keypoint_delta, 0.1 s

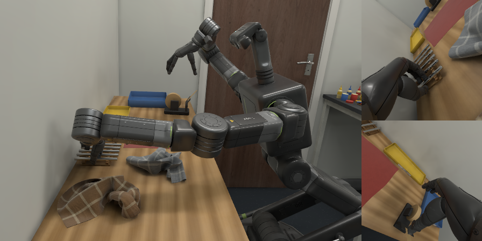R 18 207 1310, -2 98 17, -100 0 -8, 96, tips 15 -12 123, 21 106 124, 4 106 125, -13 107 122, -28 104 102. L -243 408 815, -22 94 24, 3 25 -97, 11, tips 15 -34 124, 24 -60 125, 6 -59 125, -10 -40 66, -21 -39 60. Base. Camera 1231, 2 32 95, 100 -6 0

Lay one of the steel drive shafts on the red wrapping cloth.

R500500500 L500500500500499504500501496t500499500i500504500m500502500r500500500l500501500 B500500500
